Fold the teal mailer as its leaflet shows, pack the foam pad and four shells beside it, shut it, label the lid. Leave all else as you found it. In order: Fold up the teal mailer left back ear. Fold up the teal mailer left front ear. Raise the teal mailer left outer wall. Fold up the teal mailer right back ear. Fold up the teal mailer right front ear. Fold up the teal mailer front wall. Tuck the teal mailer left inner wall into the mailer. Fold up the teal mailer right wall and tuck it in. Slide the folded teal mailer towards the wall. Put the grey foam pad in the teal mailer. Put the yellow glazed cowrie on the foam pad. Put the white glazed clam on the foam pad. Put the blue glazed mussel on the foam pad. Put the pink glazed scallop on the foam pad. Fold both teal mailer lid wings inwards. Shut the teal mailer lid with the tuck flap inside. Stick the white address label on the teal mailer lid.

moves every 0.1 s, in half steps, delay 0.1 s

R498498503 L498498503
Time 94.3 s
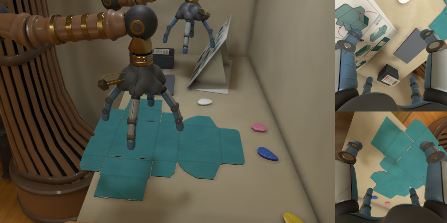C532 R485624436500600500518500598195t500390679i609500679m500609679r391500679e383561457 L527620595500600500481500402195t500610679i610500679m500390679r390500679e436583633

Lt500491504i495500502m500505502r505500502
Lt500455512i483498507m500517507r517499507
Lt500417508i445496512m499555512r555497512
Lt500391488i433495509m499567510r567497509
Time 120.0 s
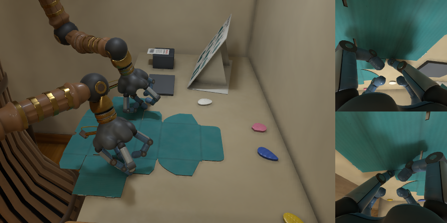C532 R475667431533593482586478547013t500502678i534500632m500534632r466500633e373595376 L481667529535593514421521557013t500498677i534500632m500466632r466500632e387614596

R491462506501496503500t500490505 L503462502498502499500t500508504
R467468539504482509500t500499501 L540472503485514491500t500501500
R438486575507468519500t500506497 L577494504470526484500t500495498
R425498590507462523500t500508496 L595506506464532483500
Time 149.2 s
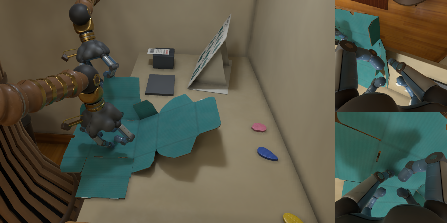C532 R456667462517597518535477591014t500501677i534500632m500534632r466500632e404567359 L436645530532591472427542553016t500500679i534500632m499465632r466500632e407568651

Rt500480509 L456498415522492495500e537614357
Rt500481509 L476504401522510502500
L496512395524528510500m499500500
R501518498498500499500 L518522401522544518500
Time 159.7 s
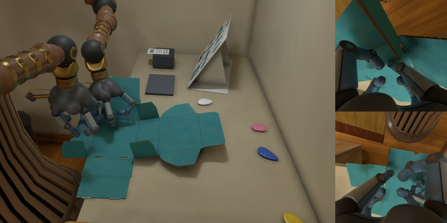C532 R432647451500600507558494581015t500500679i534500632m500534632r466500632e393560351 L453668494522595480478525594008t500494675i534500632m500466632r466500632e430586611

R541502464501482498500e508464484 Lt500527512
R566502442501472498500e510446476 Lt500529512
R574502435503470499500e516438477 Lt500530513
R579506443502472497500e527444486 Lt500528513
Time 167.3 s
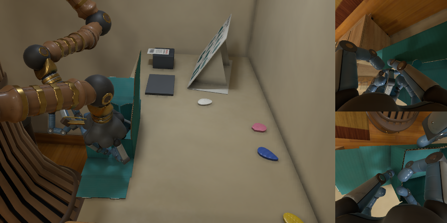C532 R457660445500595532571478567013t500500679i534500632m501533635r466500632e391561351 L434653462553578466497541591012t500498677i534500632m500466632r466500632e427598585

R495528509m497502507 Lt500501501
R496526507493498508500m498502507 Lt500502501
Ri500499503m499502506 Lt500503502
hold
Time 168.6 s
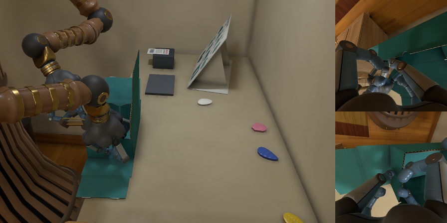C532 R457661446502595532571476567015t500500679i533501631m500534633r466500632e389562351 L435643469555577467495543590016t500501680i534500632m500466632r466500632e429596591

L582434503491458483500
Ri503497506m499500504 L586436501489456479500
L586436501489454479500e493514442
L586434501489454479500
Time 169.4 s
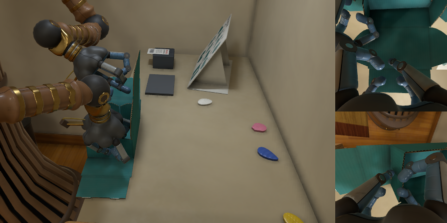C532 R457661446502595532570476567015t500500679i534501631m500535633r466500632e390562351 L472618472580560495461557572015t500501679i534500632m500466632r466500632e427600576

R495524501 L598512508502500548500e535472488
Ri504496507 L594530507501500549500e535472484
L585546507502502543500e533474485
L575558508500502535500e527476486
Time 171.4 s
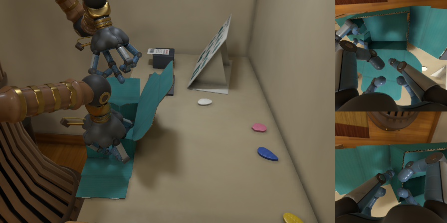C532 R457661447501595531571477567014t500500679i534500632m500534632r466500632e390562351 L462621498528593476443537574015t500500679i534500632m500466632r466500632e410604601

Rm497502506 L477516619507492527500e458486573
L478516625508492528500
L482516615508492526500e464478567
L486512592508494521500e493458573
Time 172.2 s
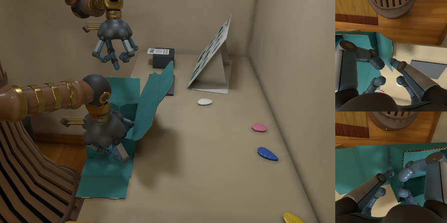C532 R457661447501595531571477567014t500500679i534500632m500534632r466500632e390562351 L453626536503598482430515570015t500500679i534500632m500466632r466500632e400593632

Ri504496507
hold
hold
Lt500511505i503500509m500497509r497500509
Lt500544512i518500532m500481532r481500532
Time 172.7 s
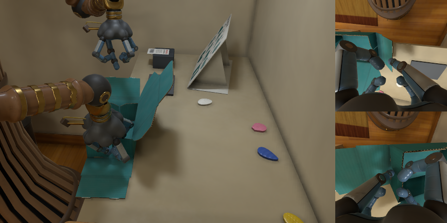C532 R457661447501595531571477567014t500500679i534500632m500534632r466500632e390562351 L453626536503598483430514570015t500500679i534500632m500466632r466500632e400593632

Lt500581508i550500545m500450546r450500546
Rm497502507 Lt500592496i562500537m500438537r438500537
Lt500564490i557500516m500444516r444500516
hold
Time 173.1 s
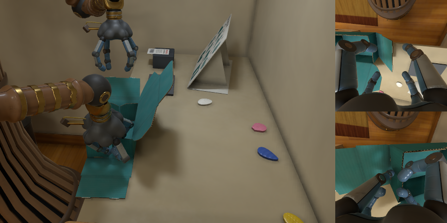C532 R457661447501595531571477567014t500500679i534500632m500534632r466500632e390562351 L453626536503598483430514570132t500575690i576500678m500423678r423500678e400593632

Lt500513495i514500498m501485498r485500498
hold
Ri505496506m496503506
Lt500496500i499500499m500502499r500500499
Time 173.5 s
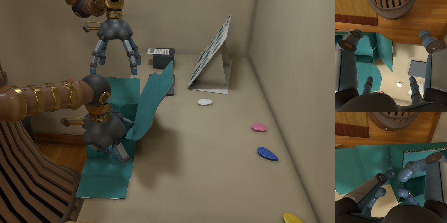C532 R457661447501595531571477567014t500500679i534500632m500534632r466500632e390562351 L453626536503598483430514570195t500609680i609500679m500391679r391500679e400593632

Lt500480505i482500505m500518505r517500505
Lt500471507i481500505m500519505r519500505
Lt500471506i481500504m500519504r519500504
Rm496502506 Lt500471503i481500503m500519503r519500503
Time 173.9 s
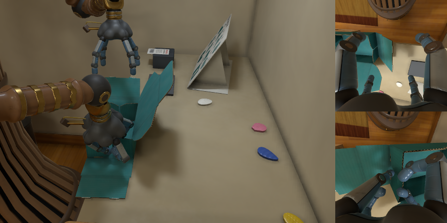C532 R457661447501595531571477567015t500500679i535500632m500534632r466500632e390562351 L453626536503598483430514570170t500592684i597500682m500403682r402500682e400593632

Lt500474501i481500502m500519502r519500502
Lt500479499i481500501m500519501r519500501
Rm496501506 Lt500485497i481500500m500519500r519500500
Lt500489496i481500499m500519499r519500499
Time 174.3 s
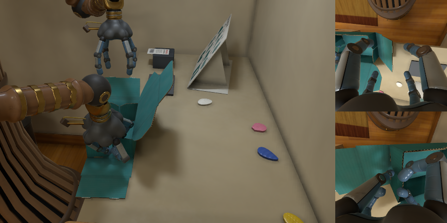C532 R457661447501595531571477567015t500500679i535500632m500534632r466500632e390562351 L453626536503598483430514570114t500559687i575500685m500425685r424500685e400593632

Lt500489495i482500498m500518498r519500498
Ri503496507 Lt500489495i482500498m500518498r518500498
Rm496502506 Li486500497m500515497r515500497
Li489500497m500511497r512500497
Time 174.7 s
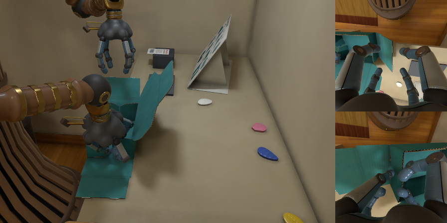C532 R457661447501595531571477567014t500500679i535500632m500534632r466500632e390562351 L453626536503598483430514570077t500544681i553500684m500447683r447500684e400593632

L501502505i493500497m500507497r508500497
L509510531493500500500i495500497m500505497r505500497e484470546
L517518561486500503500r503500498e458456573
Rm497502505 L520520575484500504500e436468564
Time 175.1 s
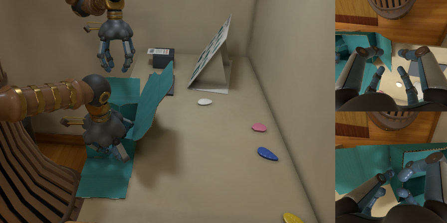C532 R457661447501595532571477567014t500500679i534500632m500534632r466500632e390562351 L454627539503598481430515570062t500540679i542500680m500459680r459500680e399590636

L519522570484500504500
L512530549489500503500
L508538528493500500500
L505542508
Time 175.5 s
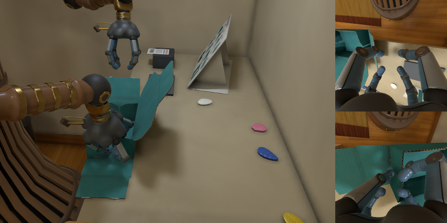C532 R457661447501595531571477567015t500500679i534500632m500534632r466500632e390562351 L458632553500596470430521568060t500540679i540500679m500460679r460500679e386586646

L499544497
L500546493
Rm497501505 L500548493
L499548495
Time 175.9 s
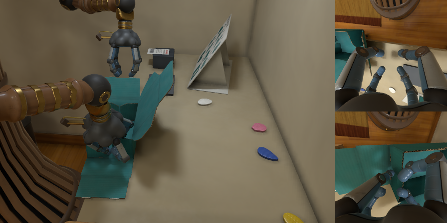C532 R457661447501595531571477567015t500500679i534500632m500534632r466500632e390562351 L458642553500595469430522568060t500540679i540500679m500460679r460500679e382588645

L497542489500500500500
L499522471
L499498451498500499500
L499486439494500499500
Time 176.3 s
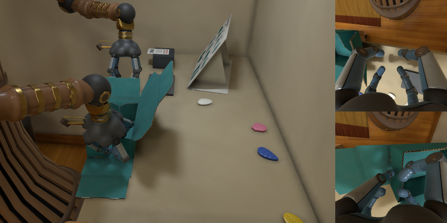C532 R457661447501595531571477567014t500500679i534500632m500534632r466500632e390562351 L458651550500595469430522568060t500540679i540500679m500460679r460500679e382590642

L498482438491500499500
L498480441490500501500
Rm496501505 L497482442490500501500
L497486442488500500500m499500500
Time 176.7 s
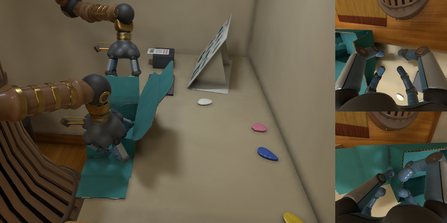C532 R457661447501595531571477567014t500500679i534500632m500534632r466500632e390562351 L458647537499593463430526567060t500540679i540500679m500460679r460500679e386594636

L498488441487500499500
L499492439484500500500m499500501
L498496438481500500500
L498502441481500500500m501499501
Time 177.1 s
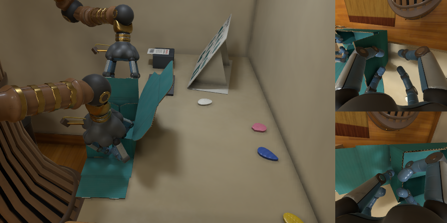C532 R457661447501595531571477567014t500500679i534500632m500534632r466500632e390562351 L458645523499589454430532564060t500540679i540500679m499460679r460500679e388599629

L497506442482500499500m502499500e486526466
L498516445497500498500m503499500
L498526450515500498500i501498501m505496500
Rm497502506 L498528461531500500500i504495502m507493501
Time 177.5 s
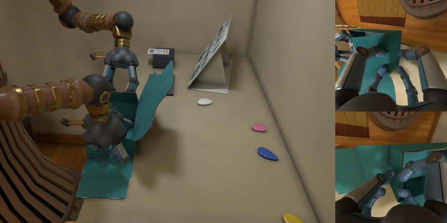C532 R457661447501595531571477567014t500500679i534500632m499534632r466500632e390562351 L458646511499584446430538560057t500540679i538502678m498463678r460500679e387604622

L498526476539500500500i506494503m506491502
L499526483543498498500i508495504m500498501
L498528487542498497500i507501503m496502500
L499528490542500497500i503508502
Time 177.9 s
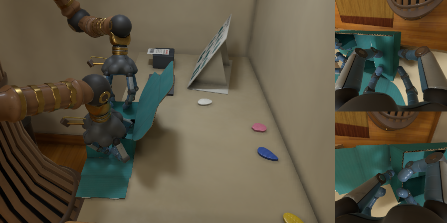C532 R457661447501595531571477567014t500500679i534500632m500534632r466500632e390562351 L458651505499595469430521568065t500540679i543494680m505456680r460500679e401604611

Ri503496506m498502506 L500532493542500497500i498508499m492508499
L501538494532500498500i495504498m490510498
L500542496520500498500i493501497m490511498
Rm497501506 L500536500i496498498
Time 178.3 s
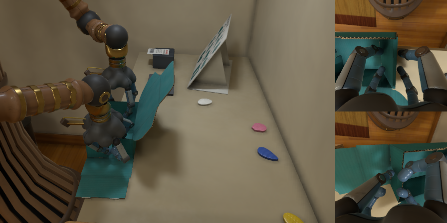C532 R457661447501595531571477567015t500500679i534500632m500534632r466500632e390562351 L458659504499600496430502572059t500540679i543502680m499461679r460500679e414603600

L499524502m499503499
L498512503m506496501
Lm512489501
Lm512489501
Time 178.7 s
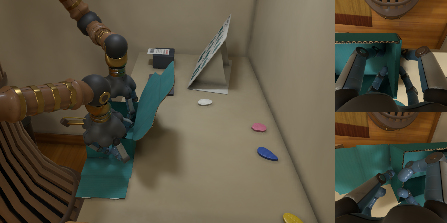C532 R457661447501595531571477567015t500500679i534500632m500534632r466500632e390562351 L458664504500600500430500572054t500540679i539500678m495466678r460500679e414603598

Lm512489500
Rm497500506 Li501500501m501497501
Lt500496500i501500500m493505500r504500500
L501498503496500500500t500495500m491506500r505500500
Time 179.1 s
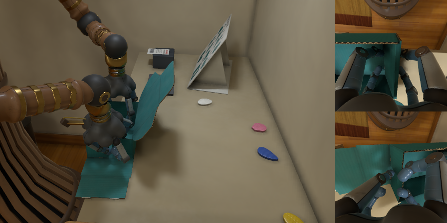C532 R457661447501595532571477567015t500500679i534500632m500534632r466500632e390562351 L458664504500600500430500572066t500540679i540500679m509454679r460500679e414603598

L501498503491500499500t500495500m494506500r505500500
L500498504488500500500t500495500m498505500r505500500
L498498508488500500500t500495500i500501500m499500500r505500500
L499498509488500500500t500494500r505500500
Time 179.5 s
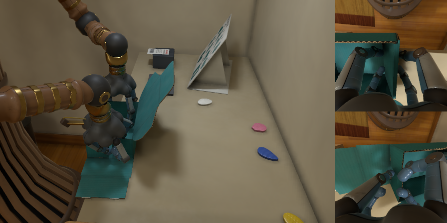C532 R457661447501595532571477567014t500500679i534500632m500534632r466500632e390562351 L458664504500600494430504572055t500534679i541499679m501460679r465500679e411604601

L499498509488500500500t500494500r506500500
Ri503497505 L499498509488500500500t500494500r506500500
L499498509488500500500t500499500r506500500
Rm497501507 L499500509490500501500r506500500
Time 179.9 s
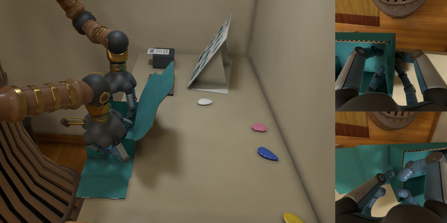C532 R457661447501595532571477567014t500500679i534500632m500534632r466500632e390562351 L458664505500599485430511571049t500527679i542499679m501459679r472500679e406604606

L498500508489500503500r506500500
L500498507488500500500r506500500
L500500507488500500500r507500500
Rm498502507 L499500509488500500500t500497499i497501499m499504499r504500498
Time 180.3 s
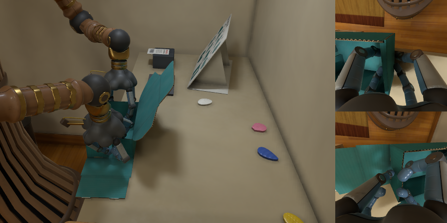C532 R457661447501595532571477567014t500500679i534500632m500534632r466500632e390562351 L458664506500597477430516570050t500528679i542499679m501458679r477500680e402605610

Ri503498505 L499500509490500501500t500490495i486501495m499515494r513500492
L499500506493500500500t500484492i476501490m499525490r521500486
L499500506495500501500t500483491i473500488m499528487r524500484
L498500503495500501500t500489494i481500491m500519491r519499488
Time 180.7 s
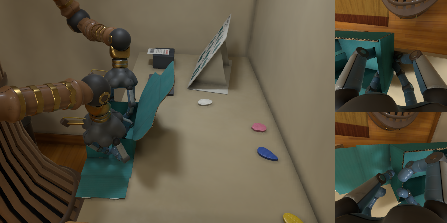C532 R457661447501595532571477567014t500500679i534500632m500534632r466500632e390562351 L458664508500596470430521568031t500519675i532500676m500469676r487501675e398605613

L497500501496500500500t500493497i487501495m499513494r516498490
L497498501496500500500t500499500i497502499m499504498r508497496
L497500501493500500500t500506503i505502503m498496502r499497501
Ri502497505 L499500502t500509504i510502504m499491504r495497503
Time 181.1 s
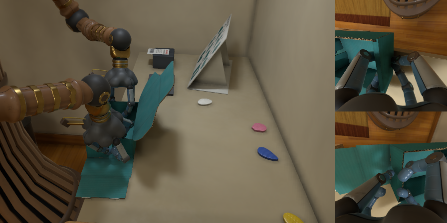C532 R457661447501595532571477567015t500500679i535500632m500534632r466500632e390562351 L458664508500595468430523567019t500514673i525498673m501475674r490503674e397605614

L499500502496502500500
R496520500 L502500501496500500500t500500501i500501499m499501499r502497499
R494516499m497501506 L500502500500500500500t500490495i486501493m499514493r514499491
R496514500m497500506 L499502497513500501500t500484492i478501489m499522489r522499486
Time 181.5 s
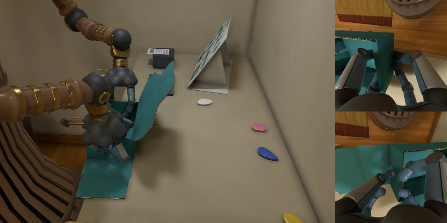C532 R457661447501595531571477567015t500500679i534500633m500534633r466500632e390562351 L458664508500593464430525567035t500522677i534499677m501467677r486501676e395605616

R496510500i502498504 L499500495526500499500t500488493r520499487
R497508498m498500504 L498502492533500499500t500492496i486501493m499514493r518498489
R497506498 L496502491533502499500t500500499i496501499m498504499r509497496
Ri501499502m499501503 L495504492533502499500t500498499i495502499m498505498r511497494
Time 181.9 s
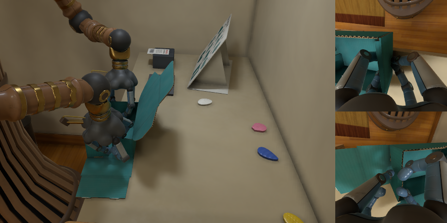C532 R457660446501595531571478567014t500500679i535499634m499534635r466500632e390561351 L459664508500598480430514570016t500513673i523498672m502478672r491502673e403605609

Rm499501501 L497506493529500499500t500492495i490502495m498511494r518498488
Ri501499501 L498506496516500500500r518498488
Ri500500501m500501500 L497504498
R499508502i500500501m500501501 Li492501496m498508496
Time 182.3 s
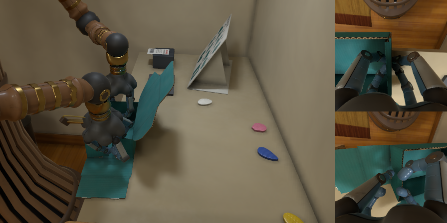C532 R457660446500595530571478567015t500500679i535499634m499534635r466500632e391561351 L459664507500600500430500572014t500514673i521499672m502480671r491502674e412604600

Ri500500501
Ri500500501m500500501 L496504500503500499500
Ri500501500m501500500 L495506497512500500500i492502496
L496508495519500500500t500493496
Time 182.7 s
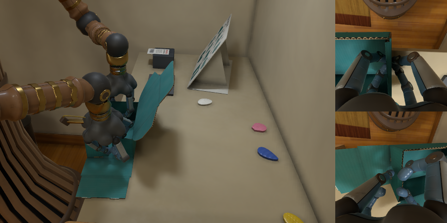C532 R457660446500595530571479567015t500500679i535499634m499535635r466500632e391561351 L458664507500600501430500571014t500513673i521498672m502480672r491502674e413603600

Ri500500499m501500499 L495508492523500500500
Rm500500499 L494510494521500501500m497508496
Ri499500500 L496508495512500500500
Rm500499500 L495508497m496507497
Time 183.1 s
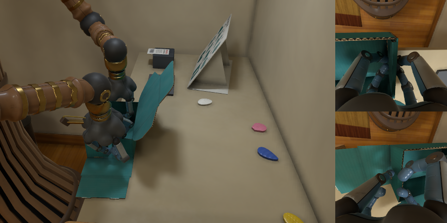C532 R457660446500595530571479567015t500500679i535499632m500535633r466500632e391561351 L458665507500599516430489570013t500514674i520498671m503481671r490503674e419602592

Lt500492495i493504497m495507497
hold
hold
Rm501500500 Lr519496487
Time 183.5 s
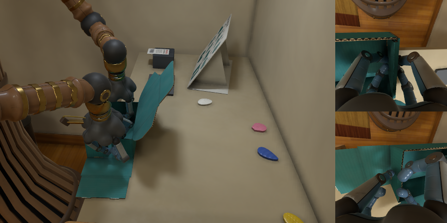C532 R457660446500596530571479567014t500500679i534500632m500534632r466500632e391562351 L458665507500598517430488570013t500514674i520498671m503481671r490503674e420602591

L496508500496502500500t500495497i496502498m497504498r511498493
Ri500501501 L495506501486502501500t500499500i499500500m500501500r501500500
L495504501480500502500t500501500i501500500m500499500r499500500
L496502502478500501500t500502500i502500500m500498500r499500500
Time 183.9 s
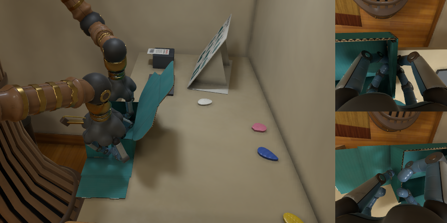C532 R457661446500596530571479567014t500500679i534500632m500534632r466500632e391562351 L458665507500599513430491571014t500514674i519497671m503481671r490503674e417602594

Rm500500501 L496484502481500500500t500502499i503500500m500497500r499500499
L496448502t500502499i504501500m500497500r498499499
Ri501499502 L498420503t500512502i514502504m498486504r485498502e536474515
L501414503498500499500t500518504i524503506m497477506r472497503e572446527
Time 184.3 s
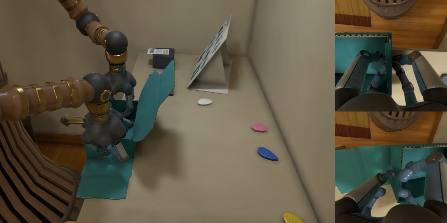C532 R457661446500596530571479567014t500500679i534501632m501534631r466500632e391562351 L458660507500600500430500571020t500517674i523497672m504478672r487503674e413604599

Rm499501501 L501424514t500517504i527504506m496473506r473497503e582428542
L499446537t500511502i524504505m497483504r484498502e566424556
Rm499501502 L499476544t500505501i508501502m499496502r495499502e545434557
L498508527501500503500i497499501m500505501e529458534
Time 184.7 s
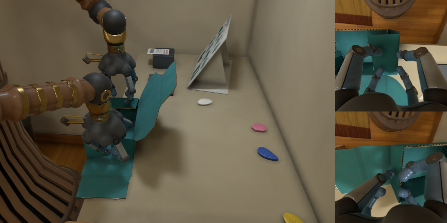C532 R457660446500596530571479567015t500500679i535500632m500534631r466500632e391561351 L458644510501600500430501571064t500536678i550501678m500453678r461500677e427590609

L498526508i493499500m500507500r501500501e511486509
Rt500500499i500499501 L499534502i493499499m500506499r501500500e497502501
L500536504i495499500m501505500
Li495498501m502504501
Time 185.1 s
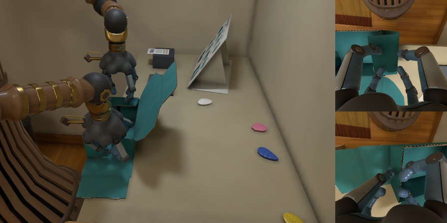C532 R457660446500596530571479567015t500500679i534501632m500535632r466500632e391561351 L458646513500600498430501572061t500538679i548501678m498457678r461500679e430585614

Ri500498501m500500502 Lm503504502
Rt500501499 L502530508i495498502
Rt500502499 Lm503502502
Rt500500501 Li495497503m503500503
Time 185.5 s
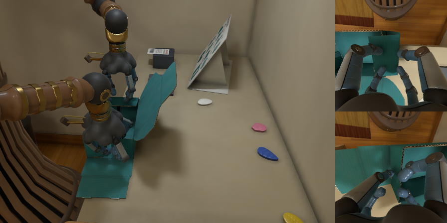C532 R457660446500596530571479567015t500500678i534500632m500534632r466500632e391562351 L458646512499600496430503572057t500538679i548501677m498462677r461500679e428585615

R497504501499500497500 L502518508i494497503m504499503
R499504502499500490500t500501500 L501502510i494497503m504498503
R499506502498500487500 L499486509m503498502
R497504501499498486500 L499472506m501498500
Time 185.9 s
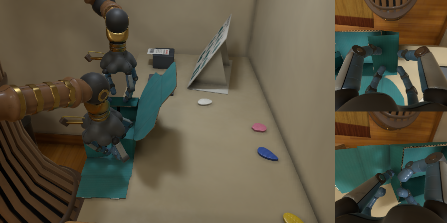C532 R457660446503595530571477567015t500500679i534500631m500534633r466500632e389562351 L458645513499600497430501572056t500538679i548499680m501462680r461500679e429585615

R496504500500498488500i501498503 L496470500i500501499m498500499
R496504500t500499500i502498504 L496484500i503502499
Li502502499m498500499
Ri502498505m500499500 Li500501499
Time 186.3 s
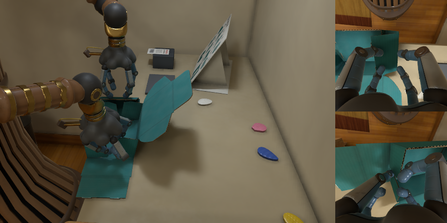C532 R457660446509595530569472567014t500501678i533500630m500535633r466500632e385563350 L458641513500600500430500571057t500538679i543499680m501461679r461500679e431584613

Rt500499501 Li498500499
Ri503498505 L498508503i497500500
Ri503499506 L498518503i497500500
R496508502497500501500m500500499 L498526503i497500500
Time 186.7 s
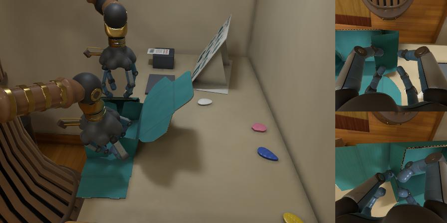C532 R457660446509595530569472567014t500500679i533500631m500534633r466500632e385562350 L458642514500600500430500571057t500538679i543500679m500461679r461500679e431584613

R495508501497500505500 L499528502i497500500
R495508501498500508500i503498506 L498524503
R495510501499498509500m500501500
R492512502499498509500i504498506 L498520503i503498503m502497503
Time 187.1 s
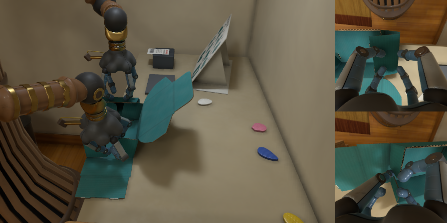C532 R457660446506595529570475567014t500501679i534500631m500534631r466500632e388562351 L458645514500600499430501571055t500538679i537502677m498464677r461500679e429585614

R487512502498500511500 Li504497503m503496503
R483512501499500513500m500501502 Li505496504m503495504
R483514501499498513500t500496502i502497505 Li506495504m503494504
R483514501499498513500 Lt500501500i507495504m504493504
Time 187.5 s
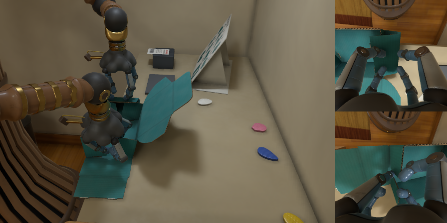C532 R455660446498595530572481567011t500503677i536500632m501534629r466500632e391561351 L458645514500600498430502571054t500538679i536503677m498464677r461500679e429585614

R481516500499498513500t500493503 L499516502i508495504m504493504
R481516500497498512500t500494503i501497505m499501504 L499508502504498500500i508497503
R481514500497498512500m498502505 L497506501i507498503m501494503
R484514500498498508500i503495506 Li506499503m499494503
